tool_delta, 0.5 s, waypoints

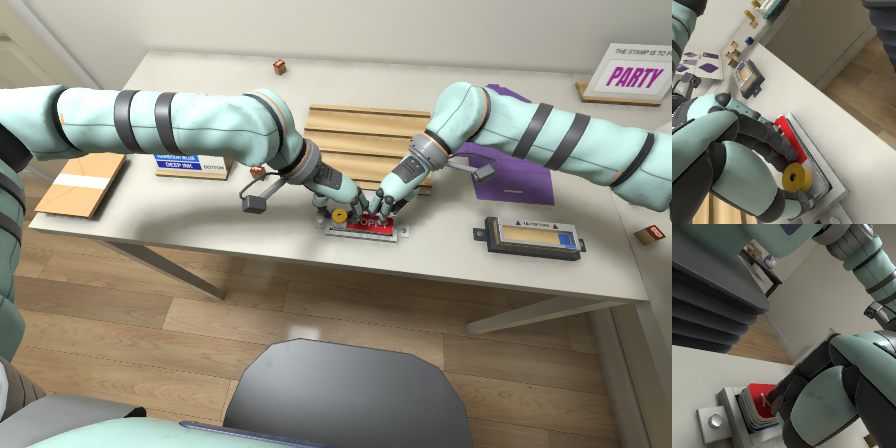R 67 426 218, -25 93 -26, -79 -35 -51, 0, tips 18 37 67, 14 43 105, 5 36 63. L -7 418 224, 1 100 0, -99 1 12, 30, tips 13 -18 105, 20 -61 106, 5 -60 106. Base. Camera 458, -3 90 44, 100 3 0

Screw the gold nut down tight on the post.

R499499506501500500500t500500500i499504500m500500500 L499499502499500507475t500496500i500510500m500506500 B500500500
